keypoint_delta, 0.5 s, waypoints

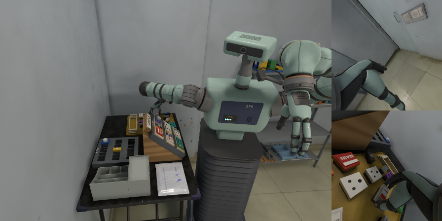R -72 720 1270, 0 100 1, -93 0 -36, 39, tips 13 12 105, 18 64 105, 3 64 106. L 301 280 388, 0 100 0, 12 0 99, 81, tips 13 10 103, 18 -89 104, 3 -90 105. Base. Camera 783, 0 47 88, 100 -1 0

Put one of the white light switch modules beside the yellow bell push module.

R440474484474501511525500487t501523495i500485497m500490498 L500500500 B500500500
